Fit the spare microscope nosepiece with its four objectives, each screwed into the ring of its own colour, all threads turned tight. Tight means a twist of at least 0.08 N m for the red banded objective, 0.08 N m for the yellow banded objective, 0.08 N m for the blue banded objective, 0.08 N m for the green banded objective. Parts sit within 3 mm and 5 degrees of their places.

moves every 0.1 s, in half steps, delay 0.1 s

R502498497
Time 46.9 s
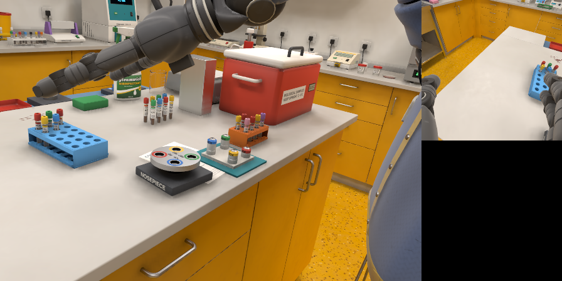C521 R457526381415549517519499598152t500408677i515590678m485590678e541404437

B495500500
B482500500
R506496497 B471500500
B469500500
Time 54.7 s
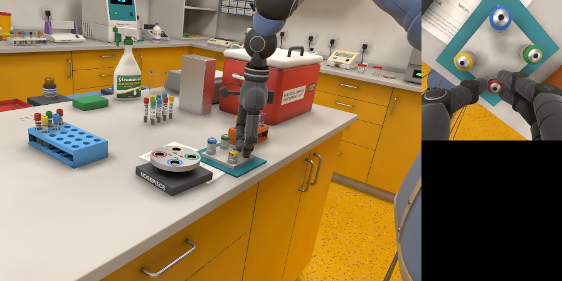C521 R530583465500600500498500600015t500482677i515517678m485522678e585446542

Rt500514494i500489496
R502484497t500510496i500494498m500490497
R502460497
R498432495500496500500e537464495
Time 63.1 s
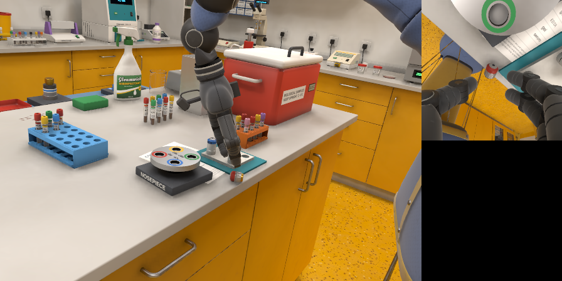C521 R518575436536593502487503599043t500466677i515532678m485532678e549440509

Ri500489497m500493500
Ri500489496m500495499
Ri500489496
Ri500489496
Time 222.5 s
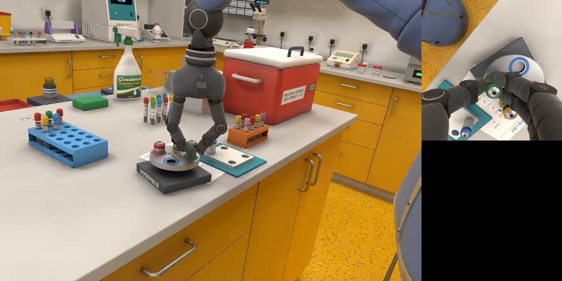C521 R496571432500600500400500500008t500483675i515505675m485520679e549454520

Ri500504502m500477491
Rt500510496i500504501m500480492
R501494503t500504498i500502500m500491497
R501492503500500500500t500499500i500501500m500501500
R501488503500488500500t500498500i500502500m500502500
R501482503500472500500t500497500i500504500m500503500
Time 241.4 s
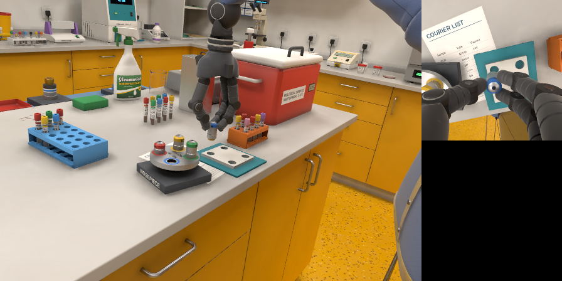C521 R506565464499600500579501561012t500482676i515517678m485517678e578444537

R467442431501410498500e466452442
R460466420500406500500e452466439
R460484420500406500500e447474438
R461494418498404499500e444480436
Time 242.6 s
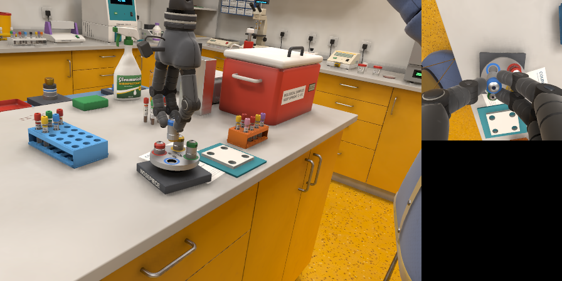C521 R486555424500600501440499580012t500482676i515517678m485517678e553426500

hold
R500496496500500500500
R502508497
R504534497
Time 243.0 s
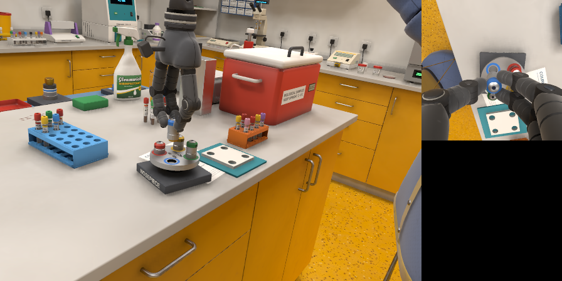C521 R486555424500600500440500580012t500482676i515517678m485517678e553426500

R504552500
R503548499
R501534498
R502520497
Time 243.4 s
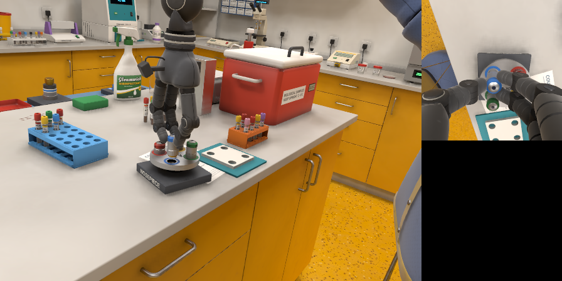C521 R486565424500600500440500580012t500482676i515517678m485517678e549432501

R502512497
R502508497
R502506497500508500500e496506503
R502502497500530500500e497508505
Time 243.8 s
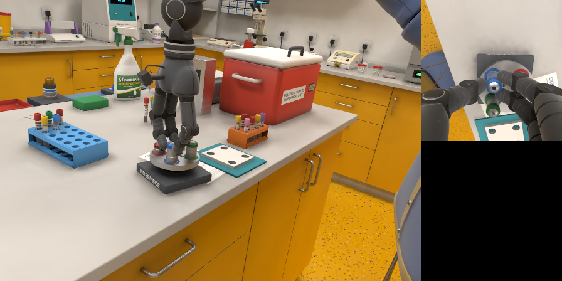C521 R486568424500600500441500581012t500482676i515517678m485517678e547434501

R502502497500556500500
R500502496500578500500
R499502497500592500500
R499502497500598500500e489528515
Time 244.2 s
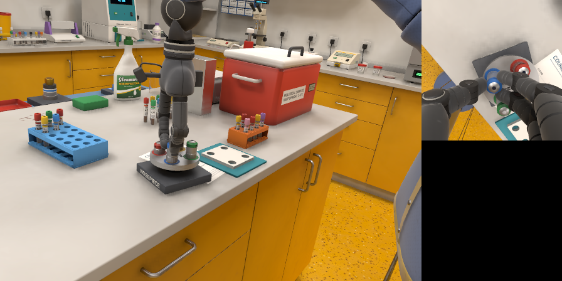C521 R486568424500600500482500598012t500482676i515517678m485517678e547436503

R499502497501600498500
R499502497501598498500
R499502497500598500500
R501502498502598501500e492528514
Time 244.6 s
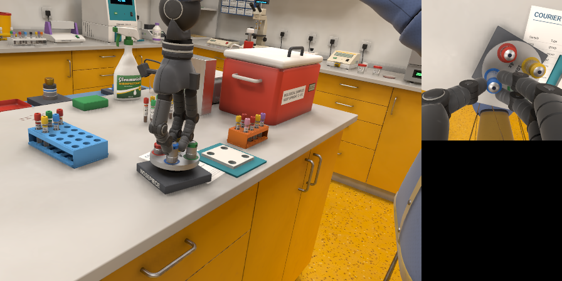C521 R485568424500600500552500586012t500482676i515517678m485516678e545442506

R501502498500600500500
R501502498500600500500e493526512
R501502498501598498500
R503502499501600498500
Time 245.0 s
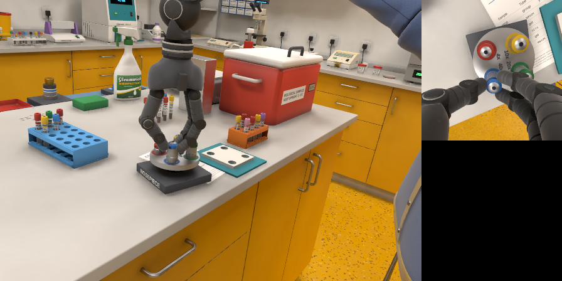C521 R485568425500600500596500529012t500482676i515517678m485516678e544447509

R503500499500598500500
R503502499502598501500e495526513
R503500499503598499500
R504500497501600498500e494524510
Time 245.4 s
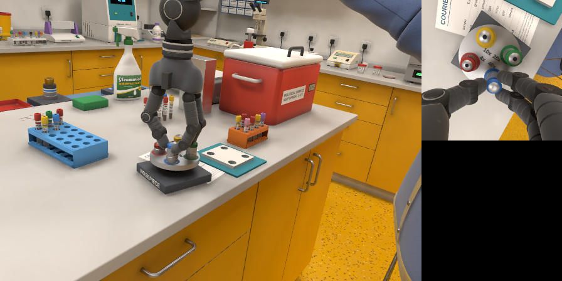C521 R485568425500600500591500458012t500482676i515516678m485516678e543452512

R504502497500598500500
R505500498500600500500
R504500497500598500500e494524510
R504502497501598498500
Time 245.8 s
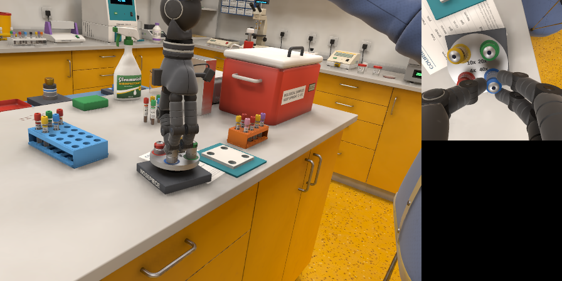C521 R485568426500600500540500408012t500482676i515516678m485516678e542456514

R505500496503600499500e493522508
R505500496502598501500e504494497
R505500496500592500500e507480495
R505500496500590500500
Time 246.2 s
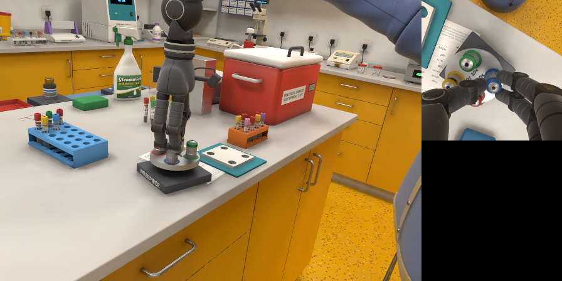C521 R486568426499600500469500405012t500482676i515516678m485516678e541458514

R505500496501594498500e494518506
R505500496501594498500
R503500495500576500500e500502500
R503500495500550500500e507476492
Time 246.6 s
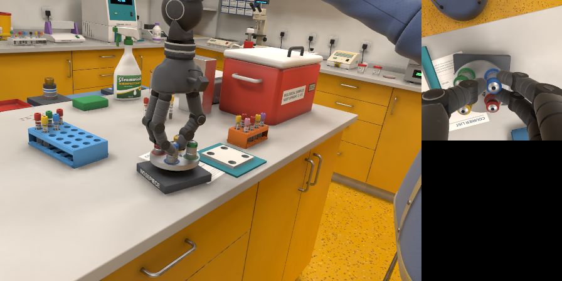C521 R486568425500600500416500445012t500482676i515516678m485516678e541459515

R503500495500524500500
R502500497500508500500
hold
hold
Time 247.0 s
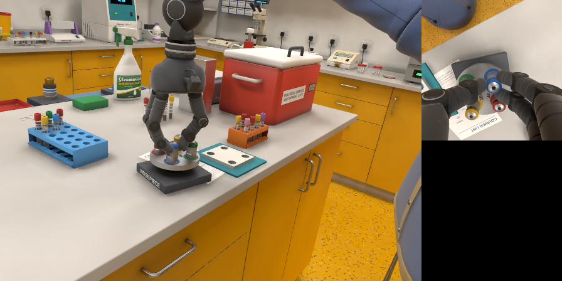C521 R486568425500600500408500460012t500482676i515516678m485516678e542455514

R502498497t500508497i500493497m500493497e504486493
R502496497501496498500t500501500i500499500m500499500e507472488
R502490497500484500500t500499500i500501500m500501500e512462484
R502486497500466500500t500497500i500502500m500502500e513466489
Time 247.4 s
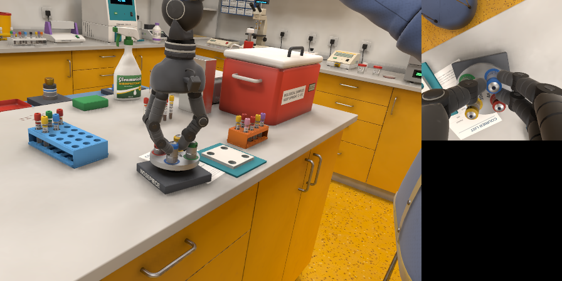C521 R486568425500600500409500458014t500481676i515517678m485517678e543452512

R501484498500438500500t500497500i500503500m500504500e511474492
R500486500500414500500t500495500i500506500m500506500e510478494
R500490500500404500500m500506499e508480493
R498496499500402500500m500504500e508480491
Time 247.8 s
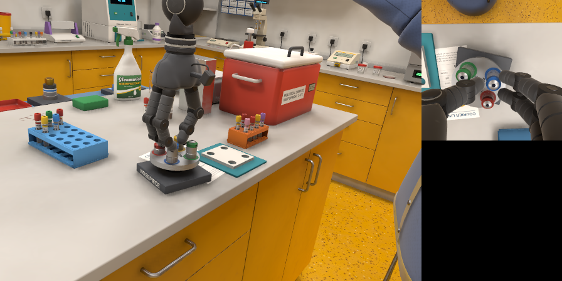C521 R486566425500600500441500419023t500477677i515521678m485522678e545445509

R498498499500404500500
R499498497500408500500t500499500
R499498497500410500500
R497498496500408500500
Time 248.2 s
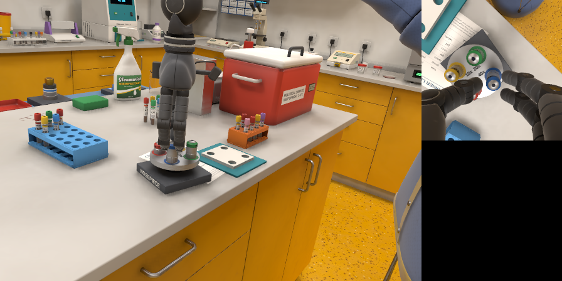C521 R486566426500600500507500400028t500474677i515524678m485525678e547441507

R497498496498404499500
R500498496498402499500
R500498496499402502500
R500496496499402502500e506478485
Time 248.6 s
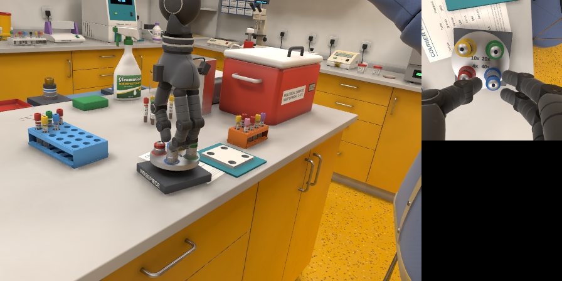C521 R485566425500600500571500429028t500474677i515524678m485525678e547438505

R500496496500404500500
R500498496500402500500e505478482
R500498496500402500500
R500498496500402500500e505478482
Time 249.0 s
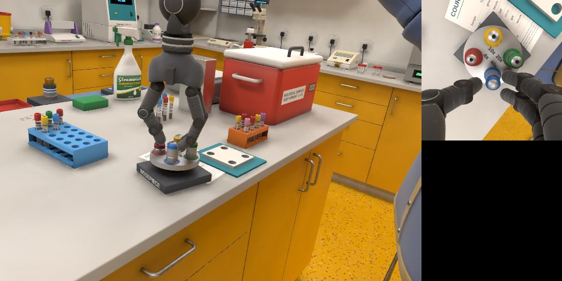C521 R485566425500600500600500494028t500474677i515524678m485525678e549433501

R501498494498404499500
R503498495498402499500e508476482
R503496495499402502500
R505496496499402502500
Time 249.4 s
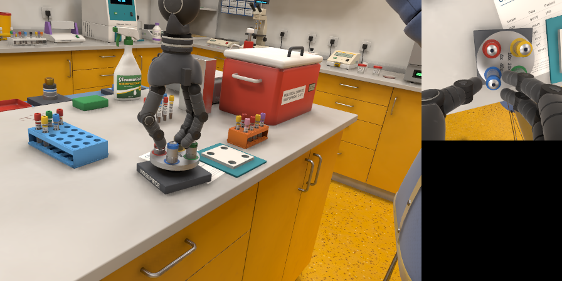C521 R485566424500600500578499562028t500474677i515524678m485525678e550427496

R503496495500402500500e507478479
R502498497500400500500
R502498497498400499500e509476475
R504502497498398499500
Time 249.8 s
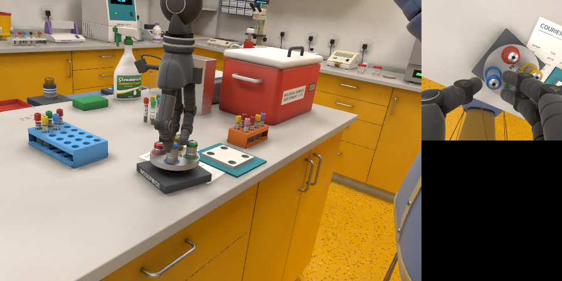C521 R486565424500600500516500599028t500474677i515524678m485525678e552422491

R505504498500400500500
R504506500499412502500e502484480
R503510499500434500500
R502508497500460500500
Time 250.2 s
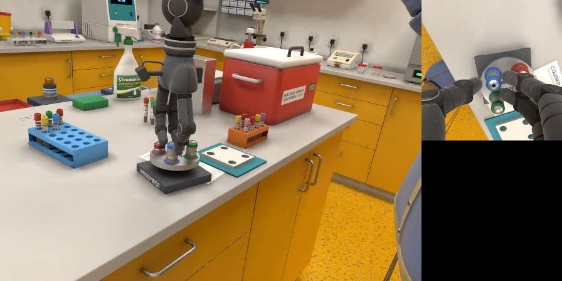C521 R486567424500600500450500587028t500474677i515524678m485525678e554417486

hold
hold
R501500498t500502500i500498500m500498500
R501502498500500500500t500505500i500494500m500495500
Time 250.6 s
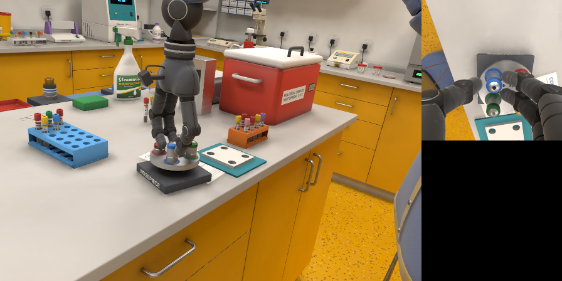C521 R486568424500600500440500580028t500474677i515524678m485525678e553416484

Rm500495500
R499500497t500505500i500494500m500495500
R502500497500504500500t500505500i500494500m500495500
R502500497500510500500t500505500i500494500m500495500
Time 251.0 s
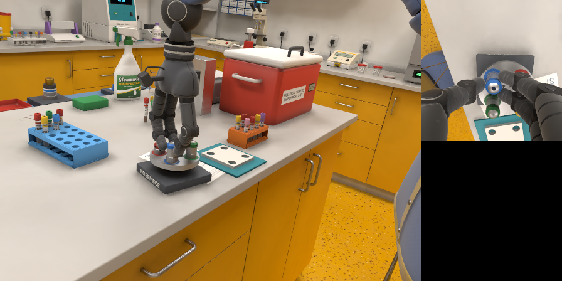C521 R486569424500600500440500580017t500479677i515519679m485520678e553417484

R502498497500524500500t500501500i500498499m500499500
R500498496500540500500t500505498i500494497m500495498
R500500496500564500500t500511495i500490495m500491496e491520516
R499500497502584501500t500515493i500486495m500488495
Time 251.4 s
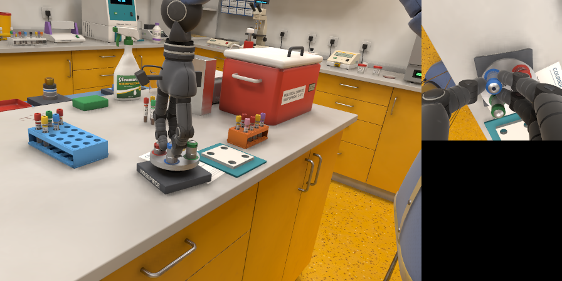C521 R486569424500600500461500592014t500481677i515517678m485518678e552418487

R499498497502596501500i500487495
R499496497500600500500t500514494m500488496e487530527
R499498497501600498500
R499496497501600498500
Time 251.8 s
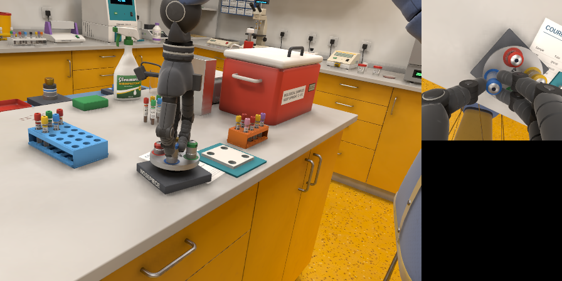C521 R485569424500600500530500595012t500482676i515516678m485517678e551423492

R499496497502598501500e491530525
R499496497502598501500
R501496498502598501500e492526523
R501496498500598500500
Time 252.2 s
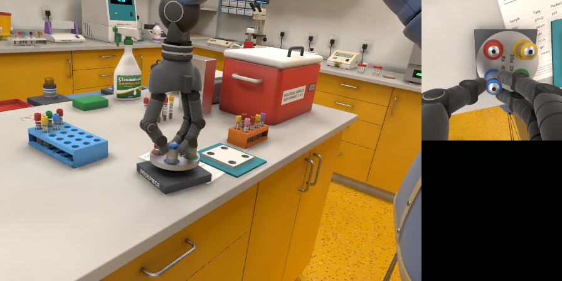C521 R485569424500600500586500551012t500482676i515517678m485517678e549429497

R501498498500598500500e493526521
R501496498500598500500
R501496498503596499500
R503496499503596499500e490528517
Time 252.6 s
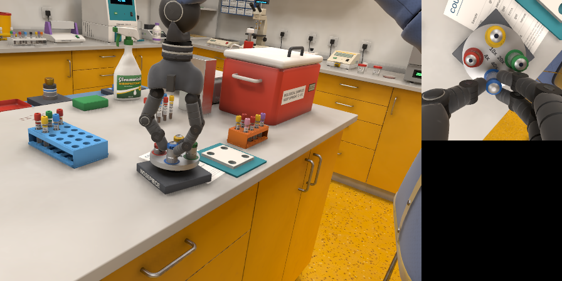C521 R485569425500600500598500479012t500482676i515516678m485517678e547434502

R503496499500598500500
R504496497500598500500e494526519
R504496497500598500500
R504496497503598499500e492524514
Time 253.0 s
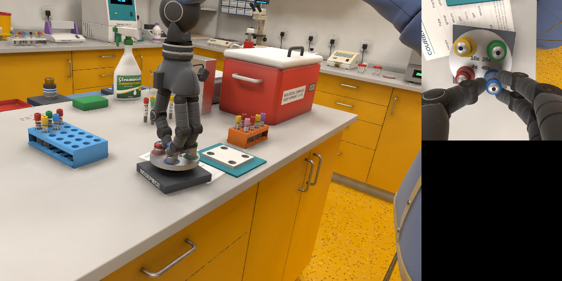C521 R485569425500600500560500420012t500482676i515516678m485517678e546440506

R504496497503596499500
R505496496502598501500e495524513
R504496497500598500500
R505496496500598500500e495524513
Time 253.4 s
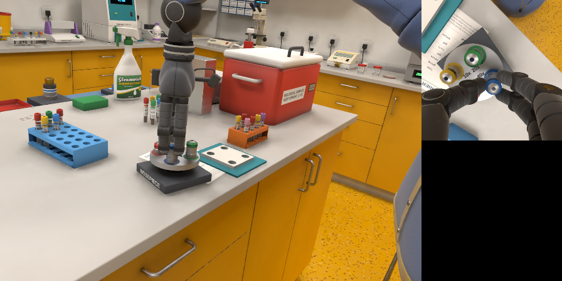C521 R486569426499600500491500400012t500482676i515516678m485516678e545445509

R505496496501596498500
R503496495501598498500e492522509
R503496495500596500500
R503496495502578501500e499502502
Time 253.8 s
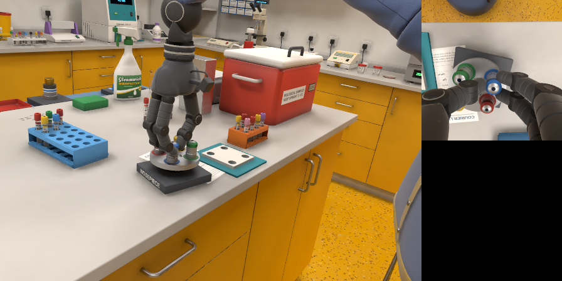C521 R486569425500600500427500432012t500482676i515516678m485516678e544450511

R503496495502552501500e504478489
R503496495500528500500e506478490
hold
hold
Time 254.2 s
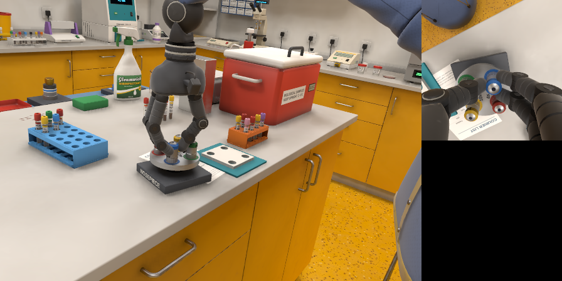C521 R486569425500600500408500460012t500482676i515516678m485517678e544447510

R502494497t500513495i500490497m500491496
R502492497500496500500t500505498i500496499m500496499
R502486497500484500500t500499500i500501500m500501500
R502482497500466500500t500498500i500502500m500502500
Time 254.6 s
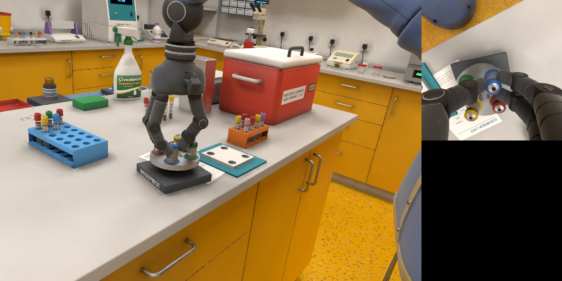C521 R486569425500600500409500458013t500481676i515517678m485517678e544447510

R501482498500438500500t500497500i500503500m500502500e509480491
R500486500500414500500t500496500i500504500m500503500e509476489
R497492501500402500500t500495500i500506500m500505500e508476486
R498496499500402500500m500505499e507480488
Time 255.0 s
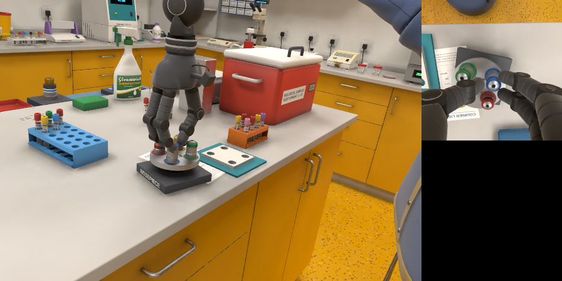C521 R486566425500600500441500420021t500477676i515520678m485521679e546443508

R498500499500402500500
R497496496500404500500i500502500m500501500e505480487
R499498497500404500500
R499498497500402500500e504478484
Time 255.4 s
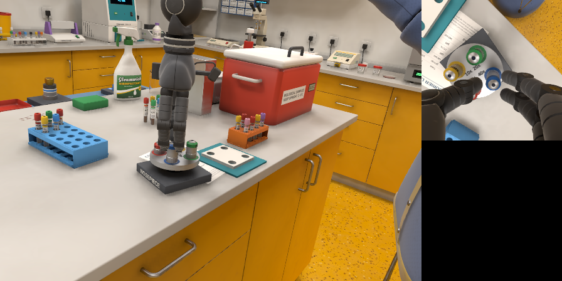C521 R486566425500600500509500400028t500474676i515524678m485525678e548438505

R499498497500402500500
R498496495500402500500e505478482
R500498496500402500500
R500496496500404500500e506478481
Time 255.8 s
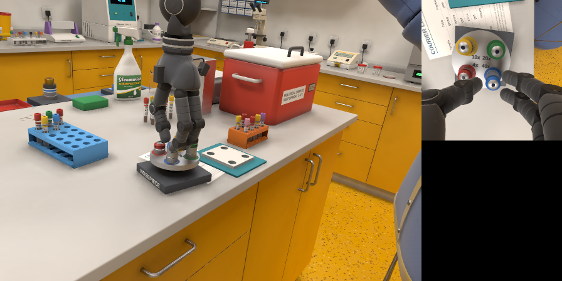C521 R485566425500600500573500432028t500474676i515524678m485524678e549432501

R500498496498402499500
R500498496498402499500e506476481
R500498496499402502500
R501496494499404502500e508476477
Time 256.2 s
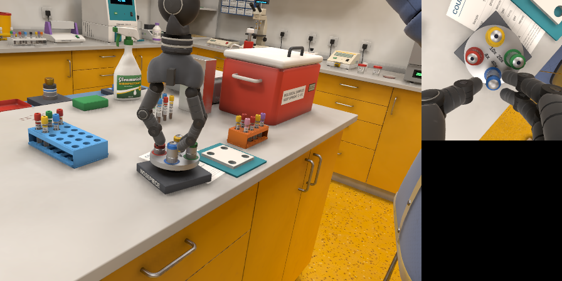C521 R485566425500600500600500498028t500474676i515524678m485524678e550427496

R503496495500402500500
R502498497500400500500
R502498497500398500500e506476476
R502498497498398499500
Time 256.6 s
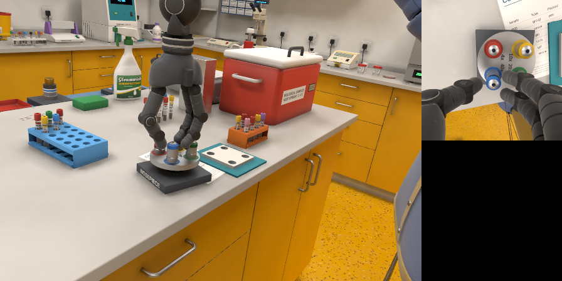C521 R485566424500600500575500566028t500474676i515524678m485524678e552422491

R503496495498398499500e508474473
R505496496499398502500
R504498497499398502500
R504502497500398500500e505482471
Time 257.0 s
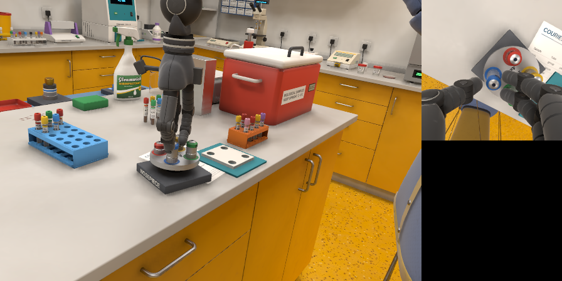C521 R486566424500600500508500600028t500474676i515524678m485524678e554416485

R504506500500404500500
R504508497500422500500e492510507
R504510497498444499500e482534536
R501508498498470499500e486528529
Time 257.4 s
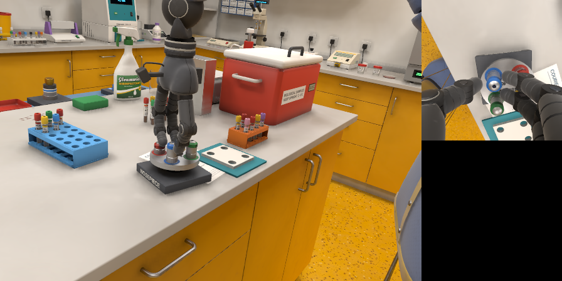C521 R486568424500600500447500585028t500474676i515524678m485524678e555413481

Re491514511
hold
hold
hold
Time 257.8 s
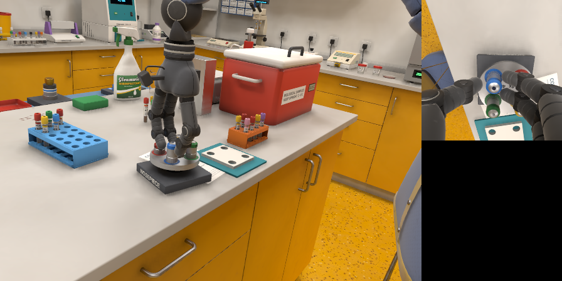C521 R486568424500600500440500580028t500474676i515524678m485524678e553416485

Ri500498500m500499500
Rt500505500i500494500m500494500
R501500498
Ri500494500m500494500
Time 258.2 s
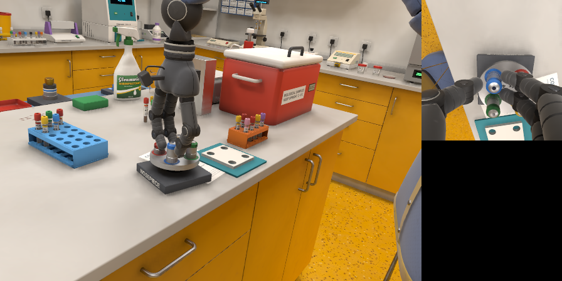C521 R486568424500600500440500580023t500476676i515522678m485522678e553416485

R502502497t500505500i500494500m500494500
R502500497502504501500t500504500i500494499m500494499
R502500497502510501500t500501500i500499499m500499499
R502498497500522500500t500505498i500495498m500495498
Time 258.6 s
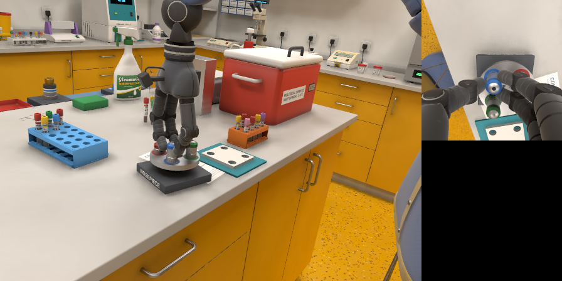C521 R486569424500600500442500581015t500480677i515517679m485518679e553417484

R502498497500538500500t500510495i500491496m500491496
R499498497500564500500t500512495i500488496m500488496
R499498497501586498500i500490496m500490496e487526523
R499498497501596498500t500512495i500489496m500489496
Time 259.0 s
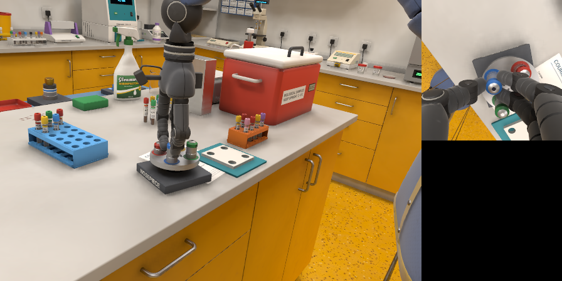C521 R486569424500600500476500597013t500481676i515516678m485517678e552419488

R499498497502596501500t500514495i500489496m500489496
R499498497502598501500i500488496e490528526
R499498497502598501500t500514494
R499498497500598500500e489528524
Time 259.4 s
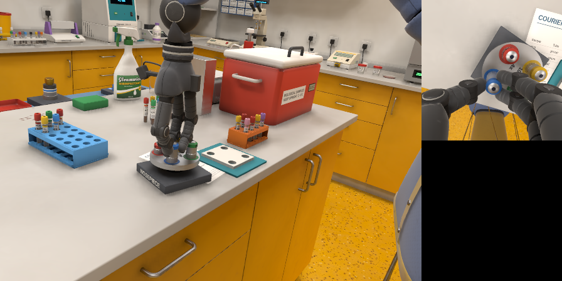C521 R485569424500600500546500589012t500481676i515516678m485516678e550425493

R499498497500596500500
R501498498500598500500
R501496498503598499500e491528520
R501498498503596499500
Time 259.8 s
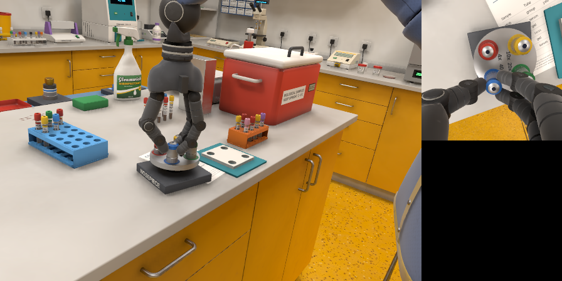C521 R485569425500600500594500535012t500481676i515516678m485516678e548431499

R501498498502598501500e493526521
R503496499500598500500
R503498499500598500500e493528521
R503498499500596500500
